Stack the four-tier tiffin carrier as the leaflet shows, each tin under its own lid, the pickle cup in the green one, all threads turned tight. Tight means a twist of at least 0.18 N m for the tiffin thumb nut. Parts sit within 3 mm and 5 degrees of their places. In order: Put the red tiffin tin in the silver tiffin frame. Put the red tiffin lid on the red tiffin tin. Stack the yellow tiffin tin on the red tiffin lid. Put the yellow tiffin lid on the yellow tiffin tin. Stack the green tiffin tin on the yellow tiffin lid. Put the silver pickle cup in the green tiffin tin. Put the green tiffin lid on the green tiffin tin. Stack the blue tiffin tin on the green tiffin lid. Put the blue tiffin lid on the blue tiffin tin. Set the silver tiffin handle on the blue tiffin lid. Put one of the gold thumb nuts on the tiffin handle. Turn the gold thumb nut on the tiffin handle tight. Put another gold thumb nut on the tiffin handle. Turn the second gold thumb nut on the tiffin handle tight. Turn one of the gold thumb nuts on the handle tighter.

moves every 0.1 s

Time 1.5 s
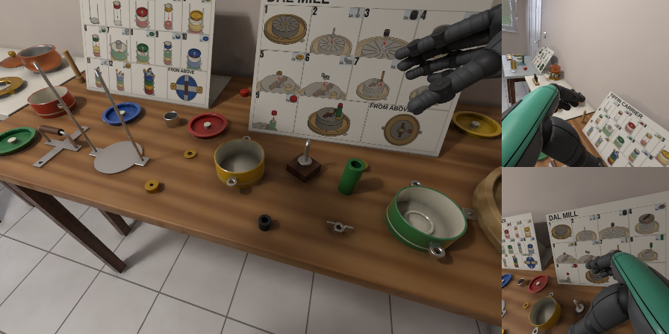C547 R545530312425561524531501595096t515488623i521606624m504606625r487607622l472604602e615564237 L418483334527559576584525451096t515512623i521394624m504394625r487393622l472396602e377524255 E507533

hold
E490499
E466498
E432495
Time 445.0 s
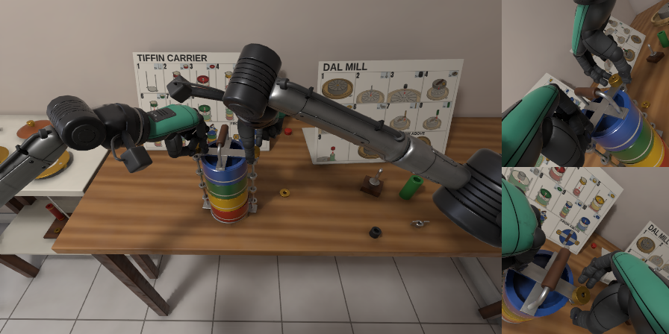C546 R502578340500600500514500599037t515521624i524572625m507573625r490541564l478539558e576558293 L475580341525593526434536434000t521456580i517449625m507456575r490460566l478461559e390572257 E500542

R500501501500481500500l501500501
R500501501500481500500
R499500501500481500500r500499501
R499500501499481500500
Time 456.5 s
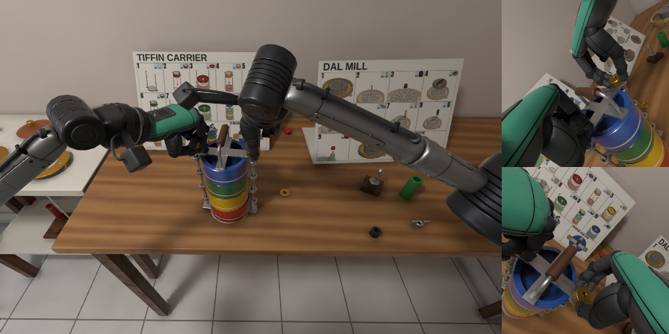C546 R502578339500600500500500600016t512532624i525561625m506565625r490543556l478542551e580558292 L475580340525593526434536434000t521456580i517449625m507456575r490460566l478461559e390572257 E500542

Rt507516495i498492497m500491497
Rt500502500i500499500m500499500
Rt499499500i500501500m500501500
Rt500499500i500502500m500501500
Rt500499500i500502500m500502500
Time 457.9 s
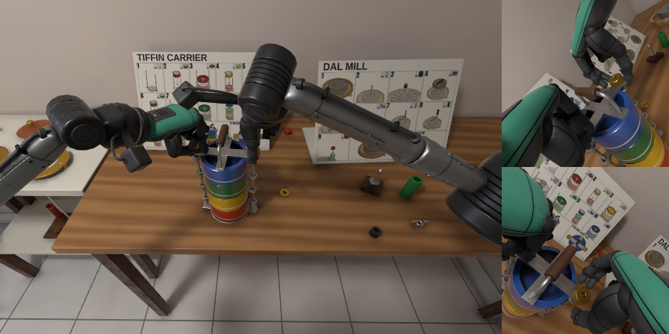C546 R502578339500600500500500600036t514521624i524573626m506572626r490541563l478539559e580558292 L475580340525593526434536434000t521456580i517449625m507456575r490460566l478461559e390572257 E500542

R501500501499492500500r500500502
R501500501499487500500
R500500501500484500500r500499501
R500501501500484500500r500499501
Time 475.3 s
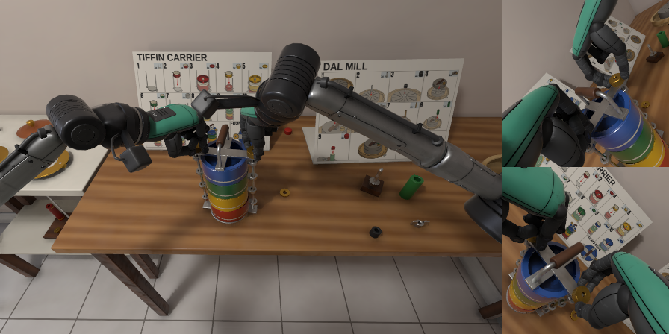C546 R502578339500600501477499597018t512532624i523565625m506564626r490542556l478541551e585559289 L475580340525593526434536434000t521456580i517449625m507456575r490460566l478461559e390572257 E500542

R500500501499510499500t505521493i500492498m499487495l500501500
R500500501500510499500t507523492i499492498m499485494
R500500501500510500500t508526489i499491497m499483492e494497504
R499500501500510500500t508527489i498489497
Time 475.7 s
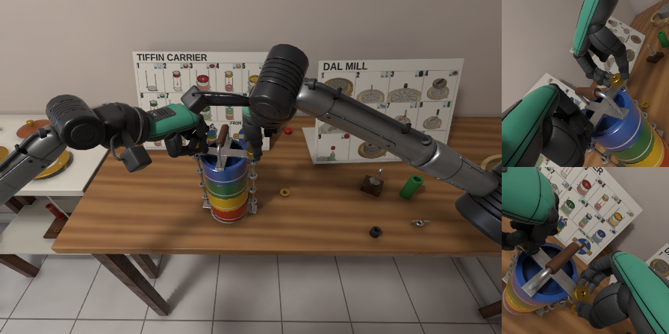C546 R502578339500600500492500600016t511532623i524565625m505563625r490543556l478542551e582558291 L475580340525593526434536434000t521456580i517449625m507456575r490460566l478461559e390572257 E500542

R499500501500510500500
R499499501500508500500t509527489
R500500501499505500500t510526489 Li499499500
hold
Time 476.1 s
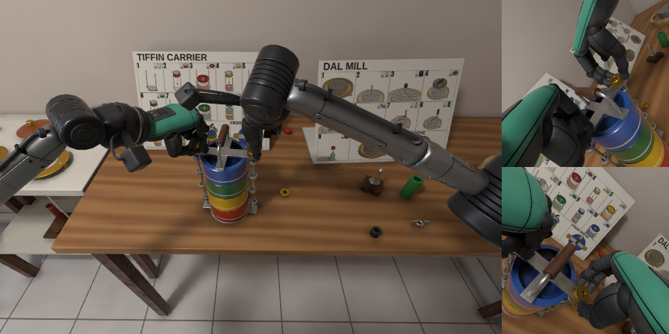C546 R502578339500600500501500600016t510533623i524565625m505563625r490543556l478542551e580558292 L475580340525593526434536434000t521456580i517449625m507456575r490460566l478461559e390572257 E500542

hold
Rt512526489i497488496
Rt511523492i498490497m500486494
Rt505510498i499496499m500494498
Rt499500500i500501500m500501500 Li499498500
R499500501t500499500
Rt500499500i500502500m500502500
Rt501498500i500502500m500502500
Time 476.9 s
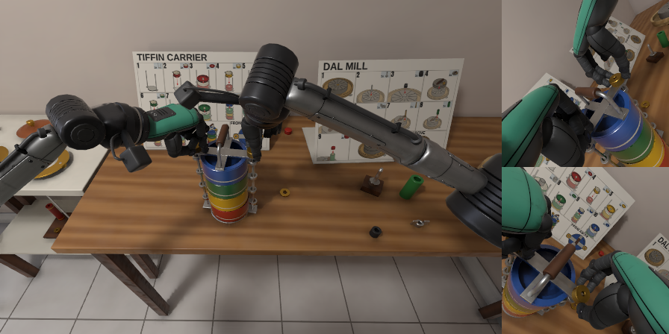C546 R502578339500600500501500600021t509531624i525567625m505566626r490543556l478542551e580558292 L475580340525593526434536434000t521456580i517449625m507456575r490460566l478461559e390572257 E500542

Rt501495500i500504500m500504500r500500501
Rt503491500i499507500m500508499r500499502l500500503
Rt504493500i499505500m501505499r500498506l501498505
Ri499501500r500499504l501497506
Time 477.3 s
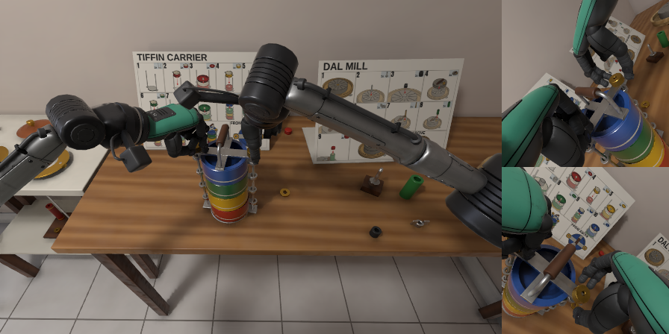C546 R502578339500600500501500600035t513522624i524573625m506573625r490541560l478541555e580558292 L475580340525593526434536434000t521456580i517449625m507456575r490460566l478461559e390572257 E500542

Rt503498500m501500500r500499506l500499503
Rr500499505l500500502
Rr500499503l501499502 Li500499500
R500500501500497500500r500500502l501499502
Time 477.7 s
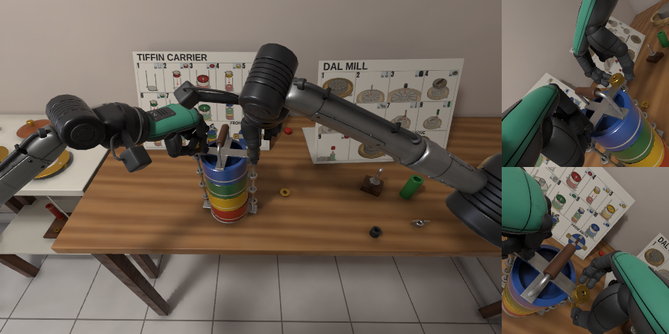C546 R502578339500600500501500600036t515521624i524572625m506572625r490540565l479539558e580558292 L475580340525593526434536434000t521456580i517449625m507456575r490460566l478461559e390572257 E500542

R500500501500493500500
R500500502500489500500l500500501
R499501502500486500500
R499501501500484500500
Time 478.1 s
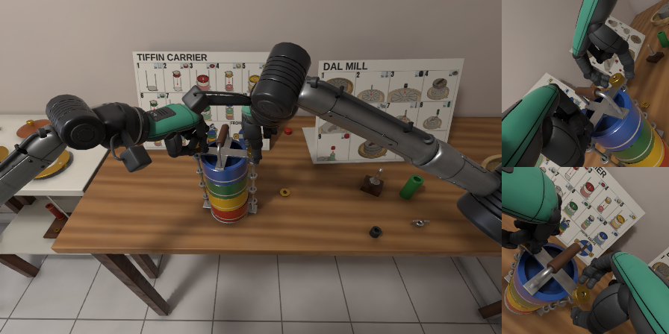C546 R502578339500600500483500599036t515521624i524572625m506572625r490540566l478539559e583558291 L475580340525593526434536434000t521456580i517449625m507456575r490460566l478461559e390572257 E500542

R499500501500484500500
R499500501500485500500
R499500501499486500500
R499500501499489500500
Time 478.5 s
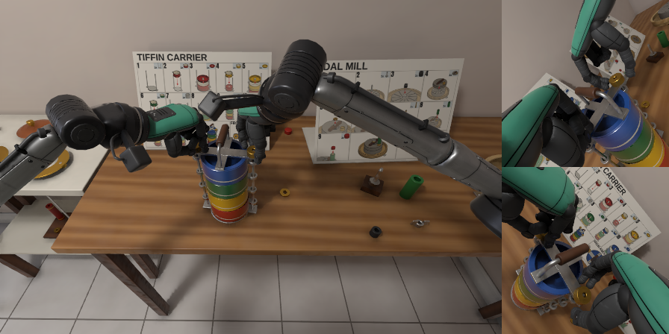C546 R502578339501600500462500593036t515521624i524572625m506572625r490540566l478539559e586558289 L475580340525593526434536434000t521456580i517449625m507456575r490460566l478461559e390572257 E500542

R500500502500493500500
hold
R500501501500499501500 Li500500499
hold
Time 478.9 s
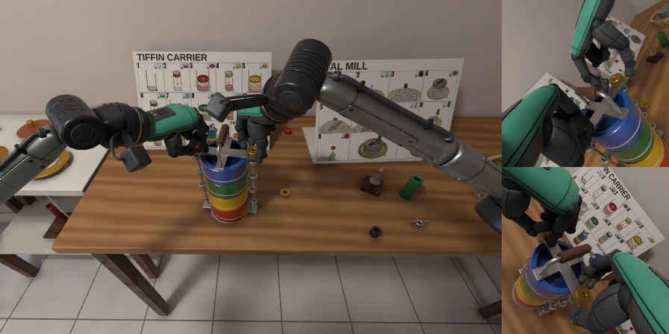C546 R502578339500600500458500591036t515521624i524572625m506572625r490540566l478539559e587558288 L475580340525593526434536434000t521456580i517449625m507456575r490460566l478461559e390572257 E500542

hold
Ri500499500m500499500
Rt500504500i500495500m500496500
hold
Ri500495500m500496500
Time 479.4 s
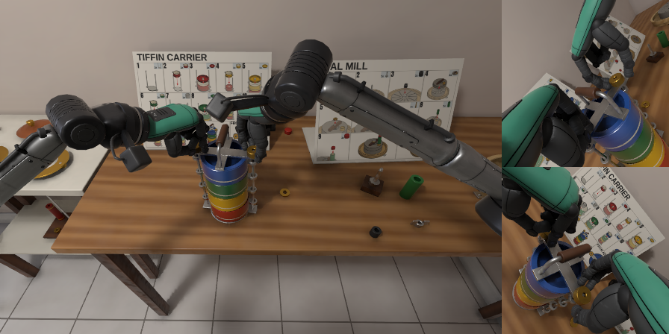C546 R502578339500600500458500591030t515524624i524568625m506569625r490540566l478539559e588558288 L475580340525593526434536434000t521456580i517449625m507456575r490460566l478461559e390572257 E500542

Rt500503500i500495500m500496500
Ri500495500m500496500
R499500501t500503500i500498500m500501500
Rt500503501i500501500
hold
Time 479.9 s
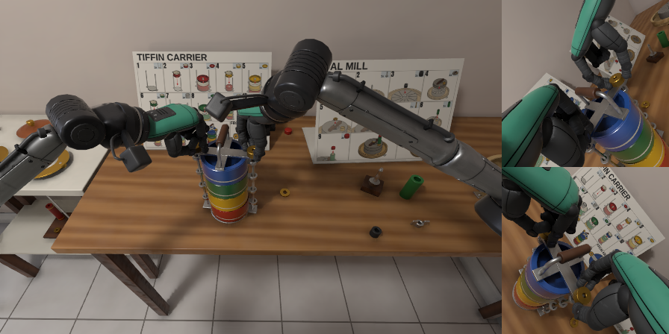C546 R502578339500600500458500591024t515529625i524566626m506569625r490540566l478539559e587558288 L475580340525593526434536434000t521456580i517449625m507456575r490460566l478461559e390572257 E500542

Rt500504500
Rt500505500
Rt500503500
Rt501509498i499495499m500496499r500500499l501500499
Rt502520493i498489497m500490497r500500497l501500498 Li500499500
Rt503529488i498485495m499486495l501500497
Rt503528488r500500497
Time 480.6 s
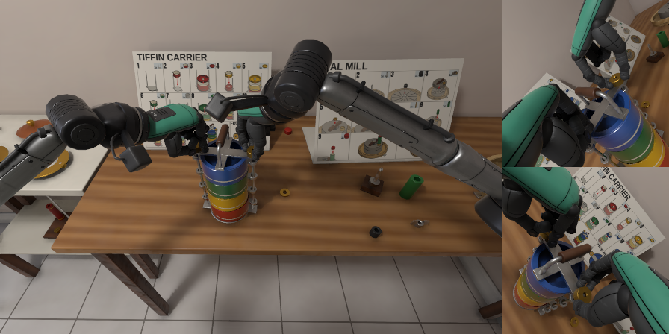C546 R502578338500600500458500591017t516533624i524563625m506567625r490540563l479539557e587558288 L475580340525593526434536434000t521456580i517449625m507456575r490460566l478461559e390572257 E500542

Rt503529488i498485495m500486495r500500497l501500497
Rt502528488r500500497
Rt502526489i498487496r500500497l500500498
Rt502527489r500500497l500500498
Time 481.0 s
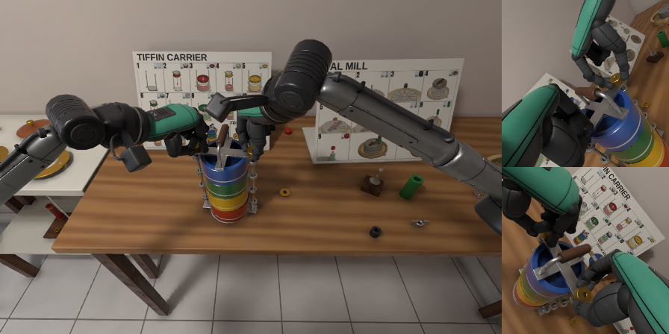C546 R502578339500600500458500591017t516532624i524563625m507567625r490540560l479539554e587558288 L475580340525593526434536434000t521456580i517449625m507456575r490460566l478461559e390572257 E500542

Rt502529488l500501498
R500500502500501500500i497486495r500501498
R500500502500505500500l500501499
R499500502500508500500
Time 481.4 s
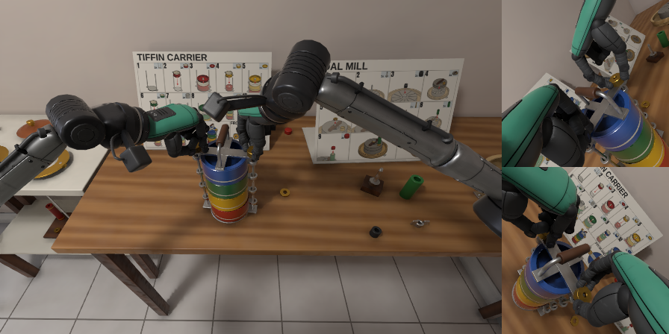C546 R502578339500600500463500593017t516533624i524562625m507567625r490541558l479540552e587558289 L475580340525593526434536434000t521456580i517449625m507456575r490460566l478461559e390572257 E500542

R500500502500510499500t501527489i498487496m499487495r499501499l500501499
R500500502500510499500e495496504 Li500500499
R501500502500510500500t502522492i498491497m499489496r500501499l500501499
R501500502500510500500t503523491i498491497m499488496r500501499
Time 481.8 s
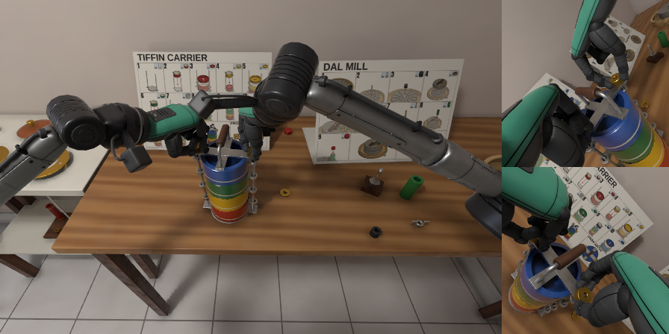C546 R501578338500600501477499597017t514533624i524562625m506568625r490541557l478541551e585558290 L475580340525593526434536434000t521456580i517449625m507456575r490460566l478461559e390572257 E500542

R501501502499510500500t504526489i498489496m499487494
R502500503499510500500t505528488i498488496m500485494r500502499
R502500503500510499500t506528488
R502500502500511499500
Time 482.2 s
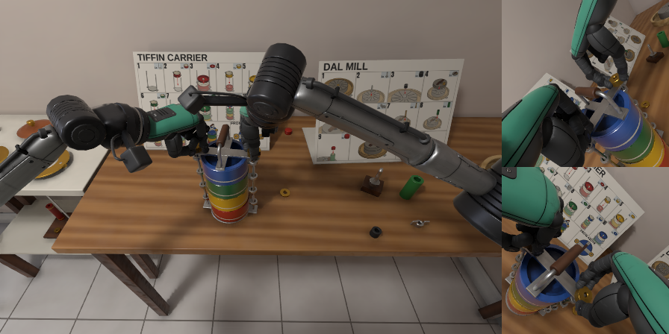C546 R501578339500600500490500600016t512533624i525561625m507568625r490543556l478542551e582558291 L475580340525593526434536434000t521456580i517449625m507456575r490460566l478461559e391572257 E500542

R502500502500511500500t507528488
R502500503500509500500 Li500501499
Rt509527488m498483493
hold
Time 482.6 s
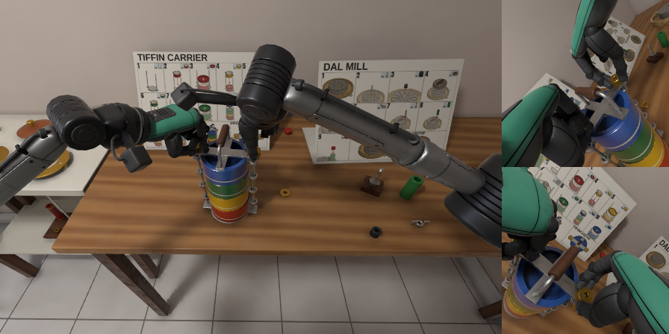C546 R501578339500600501499499600015t512534624i525560625m507568625r490543556l478542551e579558292 L475580340525593526434536434000t521456580i517449625m507456575r490460566l478461559e391572257 E500542

hold
R501501501500500500500 Li500501499
Rt510528488 Li500501499
R501500502 Li500501499
hold
R500501501500500500500
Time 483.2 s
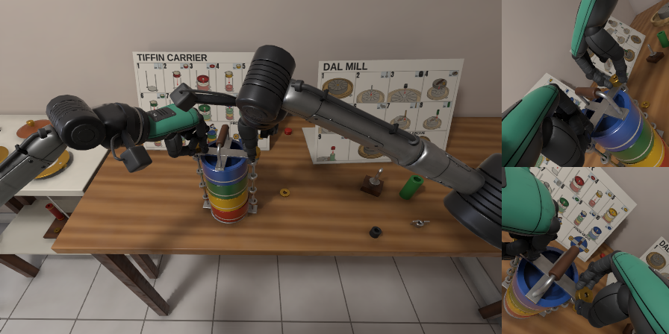C546 R501578338500600501499499600015t514534624i524560625m507568625r490543556l478542551e579558292 L475580340525593526434536434000t521456580i517449625m507456575r490460566l478461559e390572257 E500542

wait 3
Rt508522491i498492497m499486494 Li500500499
Rt503509497i499497499m499494498
Rt500499500i500501500m500501500
Rt500499500i500501500m500501500
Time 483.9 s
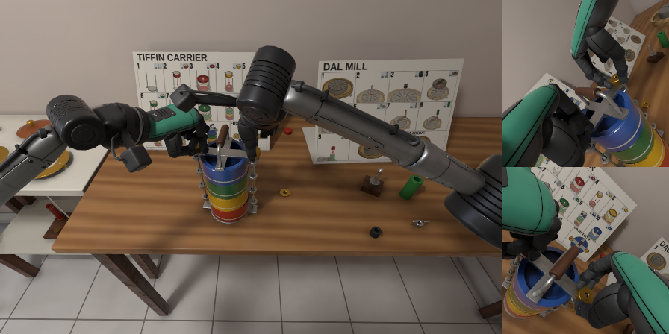C546 R501578338500600501498499600018t513532624i525561625m507570625r490543556l478542551e579558292 L475580340525593526434536434000t521456580i517450625m507456575r490460566l478461559e390572257 E500542

Rt500499500i500502500m500501500 Li500500499
Rt500498500i500502500m500502500
Rt500494500i500506500m500505500r500499501l500500501
Rt501490500i500511500m500507500r500498504l500499504 Li500499500
Ri499511500m499504500r500499503l500499503
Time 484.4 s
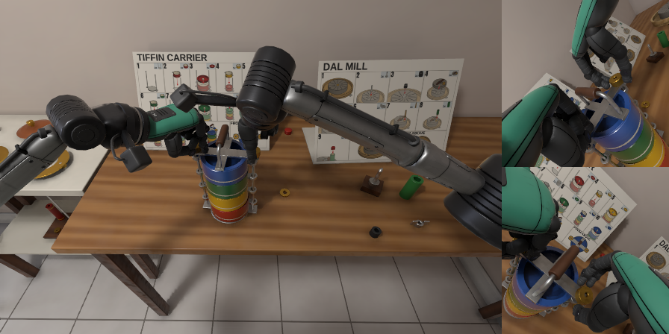C546 R501578338500600501499499600034t514524624i525570625m507576626r490542558l478541553e579558292 L475580341525593526434536434000t521456580i517450625m507456575r490460566l478461559e390572257 E500542

Ri499505501m499500500r500498506l501498505
Rm500497500r500499504l500500503
Rt501499501i500498500m500496500r500500504l500500503
Rr500500502l500500502
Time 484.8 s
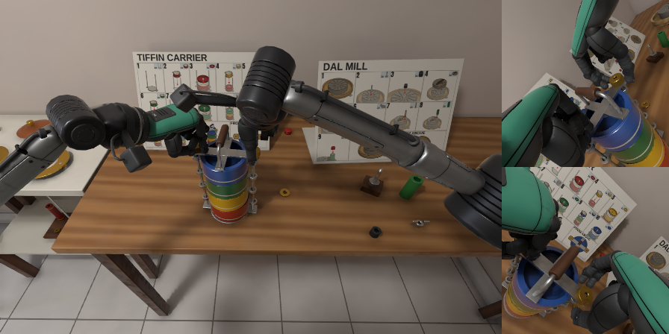C546 R501578338500600501499499600037t514521624i524573626m507574626r490541563l478540557e579558292 L475580341525593526434536434000t521456580i517450625m507456575r490460566l478461559e390572257 E500542

R502500502499498500500r500500502
R503500503499495499500r500500502
R503500503499491499500r500500502l501500501 Li499499500
R502500502499487500500
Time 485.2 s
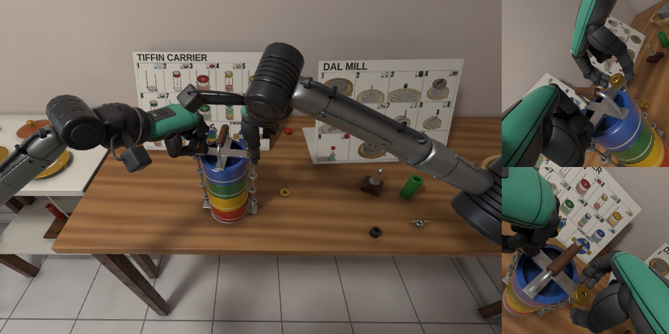C546 R502578339501600500492500600036t515521625i524572625m506573625r490541566l478540559e581558291 L475580340525593526434536434000t521456580i517449625m507456575r490460566l478461559e390572257 E500542

R501500501499484500500
R501501501500484500500l500499501
R500500502500485501500
R500500502500487501500
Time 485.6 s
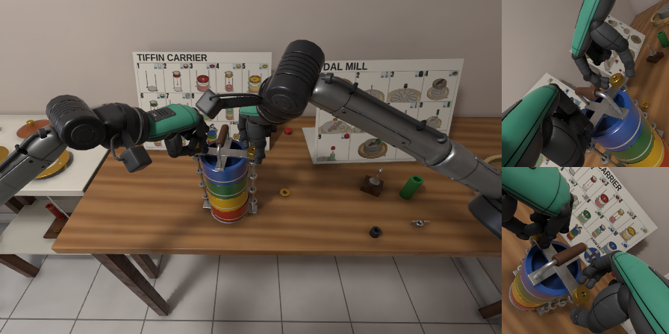C546 R502578339501600500469500595036t515521625i524572625m506573625r490541566l479539560e586558289 L475580340525593526434536434000t521456580i517449625m507456575r490460566l478461559e390572257 E500542

R501501502499490500500
R500501501499493500500
hold
hold
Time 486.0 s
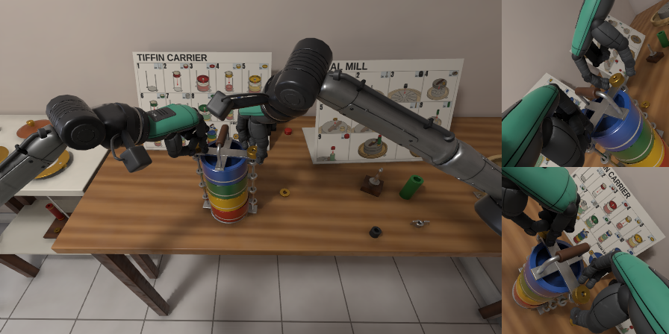C546 R502578339500600499459501591036t515521625i524572625m506573625r490541566l479539560e587558288 L475580340525593526434536434000t521456580i517449625m507456575r490460566l478461559e390572257 E500542

hold
Rt500506500i500495500m500495500
hold
Rt500506500i500495500m500494500
Rt500506500i500495500m500494500
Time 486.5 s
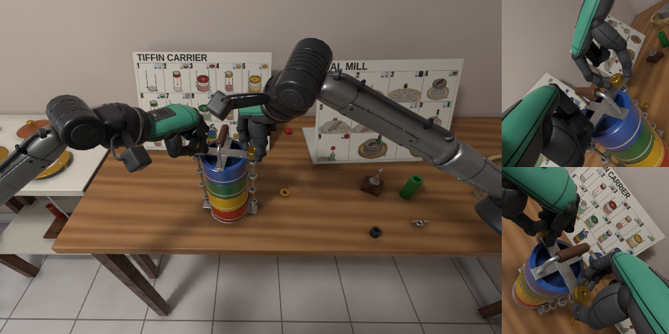C546 R502578339500600499459501591025t515527625i524567626m506567626r490541566l479539560e587558288 L475580340525593526434536434000t521456580i517449625m507456575r490460566l478461559e390572257 E500542

Rt500505500i500499500m500494500
Rt500505500m500500499
Rt500505498i499496499m500496498
Rt501516494i498490497m500491496r500500498l500501498
Rt503525490i498485495m499485494r500500497l501500497
Rt503528488i498484495m499484493l501500497
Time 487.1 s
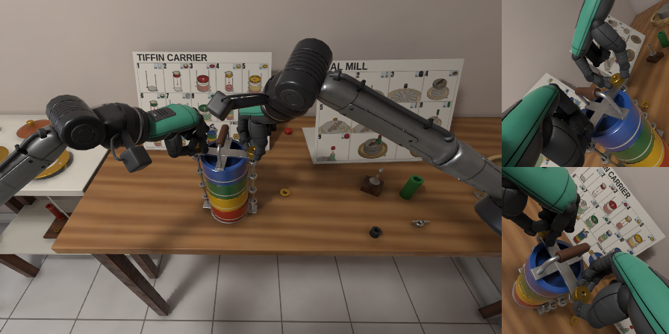C546 R502578339500600499459501591018t515532624i524565625m506565625r490541564l479539558e587558288 L475580340525593526434536434000t521456580i517449625m507456575r490460566l478461559e390572257 E500542

Rr500500497l501501497
Rr500500497l501500497
Rl500500498
Rr500500497l500500498
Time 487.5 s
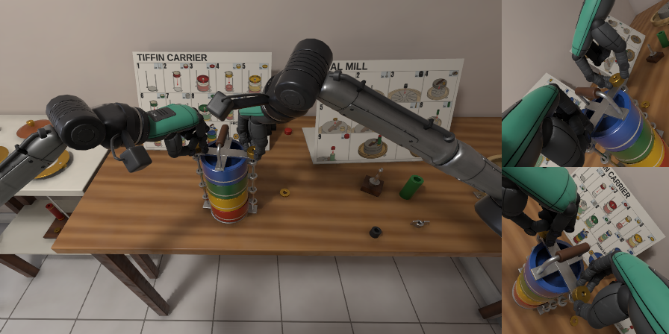C546 R502578339500600499459501591017t515532624i525564625m506565625r491541561l479540555e587558288 L475580340525593526434536434000t521456580i517449625m507456575r490460566l478461559e390572257 E500542

Li499498500
R500500501500502500500t504527489r499500497l500501498
R500500501500506500500
R500500501500508500500
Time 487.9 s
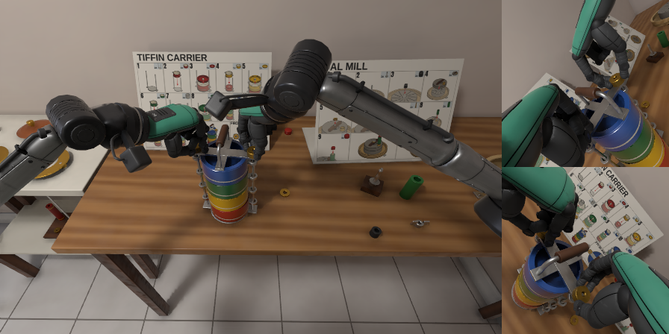C546 R502578339500600500462500593017t515532624i525564625m506565625r490540558l479540552e587558288 L475580340525593526434536434000t521456580i517449625m507456575r490460566l478461559e390572257 E500542

R500500501500509499500r500501499l500501499
R500500501500510499500
R501500502500511500500
R501500502500511500500t507527489r500501499
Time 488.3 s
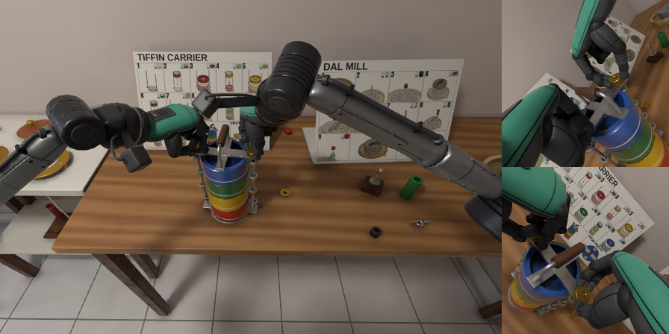C546 R502578339500600500476500597017t512532624i525564625m506566625r490541557l478541551e585559290 L475580340525593526434536434000t521456580i517449625m507456575r490460566l478461559e390572257 E500542

R501500502500510500500
R502500502500509499500
R502500502499507499500t510527489m499483493r500501499e497496503
R502500502499505500500 Li500500499
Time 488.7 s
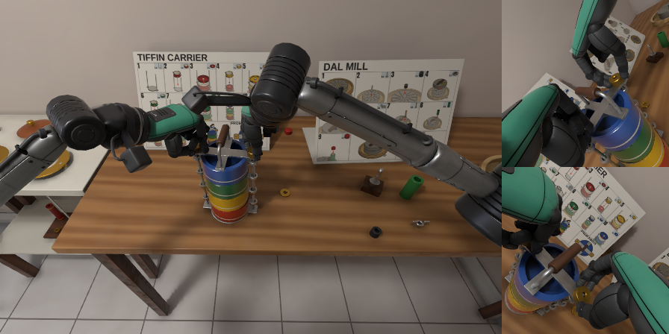C546 R502578339500600500487500599017t510532623i525563625m507566625r490542556l478541551e583558291 L475580340525593525434536434000t521456580i517449625m507456575r490460566l478461559e391572257 E500542

R501500501500500500500t512527489
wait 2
Rt513528489i496486495
hold
Rt513525490i497487495m498484493
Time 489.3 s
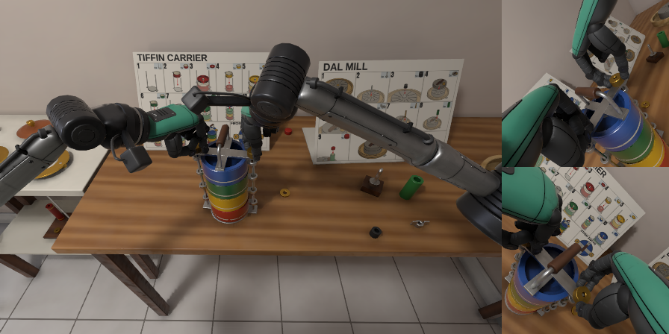C546 R502578339500600500487500599018t512532624i524564625m507566625r490543556l478541551e583558291 L475580340525593526434536434000t521456580i517449625m507456575r490460566l478461559e390572257 E500542

Rt506512497i499494499m499493498
Rt499500500i501500500m501500500
Rt499499500i500501500m501501500
R500501501t500499500i500501500m500502500
Rt500498500i500502500m500502500
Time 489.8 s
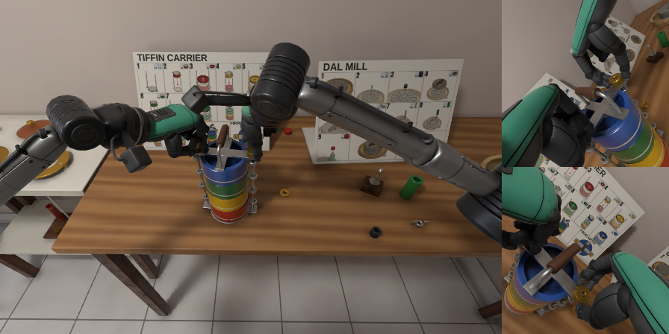C546 R502578339500600500487500599022t510530624i525566626m507568626r490543556l478541551e583558291 L475580341525593526434536434000t521456580i517449625m507456575r490460566l478461559e390572257 E500542

Rt500497500i500503500m500503500
Rt502490500i499510500m500508500r500500503l500499502
Rt503491500i499507499m499506499r500499504l500498505
Rt503494500i499504499m499502499r500498507l500499504
